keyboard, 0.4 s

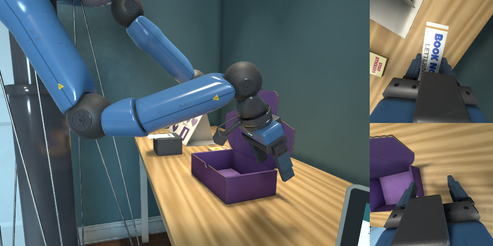R 206 190 561, 42 87 28, 34 14 -93, 80. L 281 250 1249, -19 95 26, 81 0 59, 49. Base. Camera 309, 0 16 99, 100 0 0

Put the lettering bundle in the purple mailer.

L> a34 r48 s35 e16 x4
